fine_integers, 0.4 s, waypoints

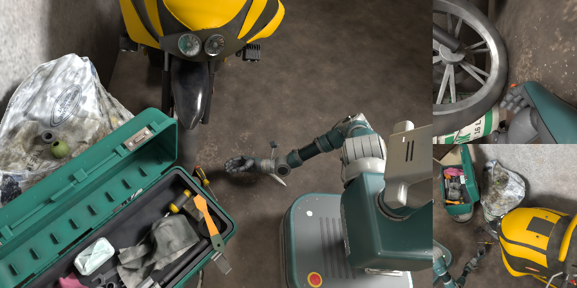R 415 -326 140, 86 48 16, 48 -67 -57, 44, tips 15 13 124, 21 70 125, 4 74 125, -12 74 122, -27 82 109. Camera 434 270 1361, 3 -50 -86, -100 -7 0
41541,-32555,13993,-16304,842,-16299,4353,1524,1339,12421,2124,6974,12528,385,7410,12521,-1242,7372,12166,-2742,8239,10941

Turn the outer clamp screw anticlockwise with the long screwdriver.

42382,-29239,12011,-19391,-6381,-14688,2607,1574,2706,12272,2072,6216,12429,386,6607,12473,-1241,6805,12163,-2740,7045,10934
